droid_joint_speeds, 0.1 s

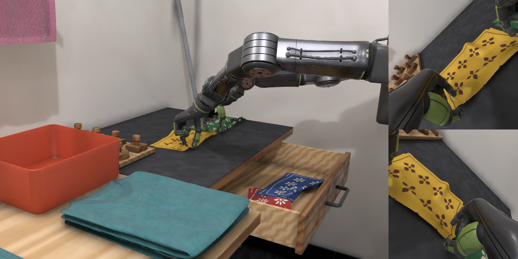R joints 71 7 -75 49 48 -53 34, 684 -25 786, 2 1 -100, 97 23 2, 16, tips 15 25 124, 15 68 125, 7 43 74, -10 40 66, -22 39 59. L joints 94 27 -122 71 -112 37 -119, 654 174 787, 1 0 -100, -100 6 -1, 13, tips 15 -27 124, 16 -66 126, 6 -44 74, -10 -41 66, -21 -39 60. Torso joints 342. Base. Camera -82 1258 1201, 53 -80 -27, -83 -56 2

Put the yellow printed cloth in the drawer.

[-0.11, 0.04, -0.02, 0.05, -0.12, 0.17, 0.11, 0.83, 0.000, 0.000, 0.000, 0.000, 0.000, 0.000, 0.000, 0.000, 0.000, 0.000, 0.000, 0.000, 0.000, 0.000, 0.000, -0.10, 0.00, -0.02, 0.01, -0.30, -0.08, 0.26, 0.86, 0.000, 0.000, 0.000, 0.000, 0.000, 0.000, 0.000, 0.000, 0.000, 0.000, 0.000, 0.000, 0.000, 0.000, 0.000, 0.000, 0.000, 0.000, 0.00]
